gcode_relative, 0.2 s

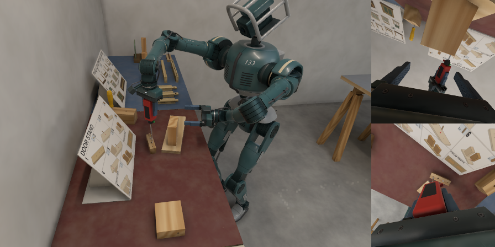R 573 -98 249, 1 -1 -100, 29 -96 1, 43. L 394 -56 182, 78 -63 0, 63 77 -11, 110. Base. Camera 1023 692 822, -52 -63 -58, -78 62 3

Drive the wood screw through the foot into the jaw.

T1 G91 G1 X0.0 Y0.0 Z0.0 A0.0 B0.0 C0.0 S34.0
T2 G91 G1 X-4.0 Y2.4 Z-30.1 A3.1 B-3.2 C-3.1 S109.9
